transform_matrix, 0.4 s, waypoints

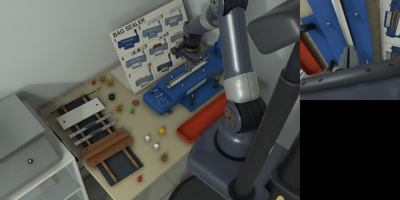R 446 -210 103, 0 0 -100, 99 -10 0, 3. Base. Camera -176 714 1185, 44 -47 -76, -73 -68 0
matrix: 0.102 0.995 0.001 0.446 0.995 -0.102 0.002 -0.210 0.002 0.001 -1.000 0.103; gripper: 0.003
base: 0.000 0.000 0.000

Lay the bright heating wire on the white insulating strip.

matrix: 0.102 0.995 0.004 0.448 0.995 -0.102 -0.002 -0.212 -0.002 0.004 -1.000 0.099; gripper: 0.000
